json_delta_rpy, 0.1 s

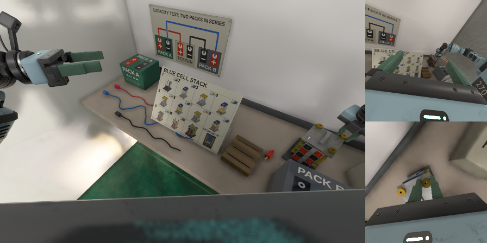R 412 -634 160, 10 -22 -97, -92 -39 -1, 22. L 456 192 455, 32 -94 -7, -92 -33 23, 110. Base. Camera 95 -3 636, 66 -2 -76, -4 -100 0

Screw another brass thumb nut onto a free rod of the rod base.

{"right": {"position": {"x": 0.6, "y": -0.7, "z": -3.0}, "grip": 0.11}}
